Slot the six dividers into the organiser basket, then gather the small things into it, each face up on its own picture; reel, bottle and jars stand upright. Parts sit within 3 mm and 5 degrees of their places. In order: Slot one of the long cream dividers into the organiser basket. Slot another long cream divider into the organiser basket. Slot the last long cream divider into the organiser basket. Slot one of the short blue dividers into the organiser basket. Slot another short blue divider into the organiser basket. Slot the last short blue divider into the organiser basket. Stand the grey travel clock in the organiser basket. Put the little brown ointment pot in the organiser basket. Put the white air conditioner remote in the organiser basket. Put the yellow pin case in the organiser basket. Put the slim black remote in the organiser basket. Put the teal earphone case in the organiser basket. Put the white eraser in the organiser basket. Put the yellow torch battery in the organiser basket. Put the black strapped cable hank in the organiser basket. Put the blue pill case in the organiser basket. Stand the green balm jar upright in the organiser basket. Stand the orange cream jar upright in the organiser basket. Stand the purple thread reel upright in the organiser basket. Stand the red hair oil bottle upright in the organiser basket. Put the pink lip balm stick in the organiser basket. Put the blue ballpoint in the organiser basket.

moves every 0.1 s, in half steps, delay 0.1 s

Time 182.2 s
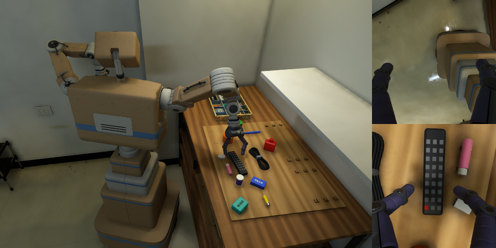C537 R562709465510592461404500474061t500461646i500539647e535607460 L369697590500600500598500480126t500575646i500426647e317621580

R500522500500498498500t500505500i500495500
R498514500t500505500i500495500
R498506500500500500500t500505500i500495500
Rt500505500i500495500
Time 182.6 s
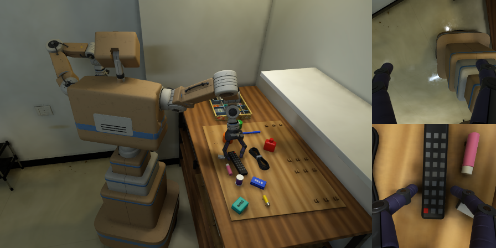C537 R562714465511592461404500473051t500466646i500534647e538610460 L369697590500600500598500480126t500575646i500426647e317621580

Rt500505500i500495500
Rt500505500i500495500
Rt500505500i500495500
Rt500505500i500495500
